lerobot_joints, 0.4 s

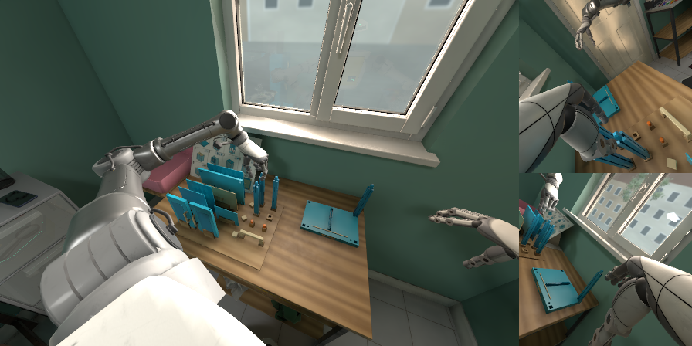R joints 36 58 -33 117 75 -43 -5, 644 -166 264, 23 35 -91, 50 75 42, 104, tips 9 -10 133, 25 112 135, 6 113 135, -11 113 131. L joints 11 75 0 115 107 -76 -42, 502 416 251, 2 -3 -100, -33 94 -4, 18, tips 15 -27 134, 16 -75 135, 7 -46 80, -11 -44 72. Torso joints 752. Base. Head 42 39. Camera 119 58 701, 58 51 -64, 66 -75 0
{"right_j1.pos": 35.9, "right_j2.pos": 57.6, "right_j3.pos": -32.6, "right_j4.pos": 117.5, "right_j5.pos": 75.3, "right_j6.pos": -42.7, "right_j7.pos": -4.7, "right_grip.pos": 100, "right_thumb_x.pos": 8.7, "right_thumb_y.pos": -10.1, "right_thumb_z.pos": 133.0, "right_index_x.pos": 24.9, "right_index_y.pos": 112.4, "right_index_z.pos": 134.9, "right_middle_x.pos": 6.5, "right_middle_y.pos": 112.8, "right_middle_z.pos": 135.3, "right_ring_x.pos": -11.4, "right_ring_y.pos": 113.2, "right_ring_z.pos": 131.3, "left_j1.pos": 11.4, "left_j2.pos": 75.2, "left_j3.pos": 0.3, "left_j4.pos": 115.0, "left_j5.pos": 107.1, "left_j6.pos": -76.4, "left_j7.pos": -41.7, "left_grip.pos": 17, "left_thumb_x.pos": 14.6, "left_thumb_y.pos": -26.7, "left_thumb_z.pos": 134.1, "left_index_x.pos": 16.4, "left_index_y.pos": -75.2, "left_index_z.pos": 135.4, "left_middle_x.pos": 6.8, "left_middle_y.pos": -46.4, "left_middle_z.pos": 79.8, "left_ring_x.pos": -10.6, "left_ring_y.pos": -43.7, "left_ring_z.pos": 71.5, "t1.pos": 752.2, "forward.pos": 0.0, "left.pos": 0.0, "turn_left.pos": 0.0, "pan.pos": 41.6, "tilt.pos": 39.4}

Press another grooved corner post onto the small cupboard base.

{"right_j1.pos": 35.9, "right_j2.pos": 57.6, "right_j3.pos": -32.5, "right_j4.pos": 117.5, "right_j5.pos": 75.2, "right_j6.pos": -42.7, "right_j7.pos": -4.6, "right_grip.pos": 100, "right_thumb_x.pos": 8.8, "right_thumb_y.pos": -9.9, "right_thumb_z.pos": 133.1, "right_index_x.pos": 24.9, "right_index_y.pos": 112.2, "right_index_z.pos": 134.9, "right_middle_x.pos": 6.5, "right_middle_y.pos": 112.7, "right_middle_z.pos": 135.4, "right_ring_x.pos": -11.4, "right_ring_y.pos": 113.0, "right_ring_z.pos": 131.4, "left_j1.pos": 11.2, "left_j2.pos": 75.1, "left_j3.pos": 0.1, "left_j4.pos": 114.9, "left_j5.pos": 106.9, "left_j6.pos": -76.4, "left_j7.pos": -41.9, "left_grip.pos": 18, "left_thumb_x.pos": 14.2, "left_thumb_y.pos": -26.4, "left_thumb_z.pos": 134.1, "left_index_x.pos": 16.2, "left_index_y.pos": -74.6, "left_index_z.pos": 135.3, "left_middle_x.pos": 6.7, "left_middle_y.pos": -46.6, "left_middle_z.pos": 79.8, "left_ring_x.pos": -10.6, "left_ring_y.pos": -43.7, "left_ring_z.pos": 71.6, "t1.pos": 752.1, "forward.pos": 0.0, "left.pos": 0.0, "turn_left.pos": 0.0, "pan.pos": 41.6, "tilt.pos": 39.4}
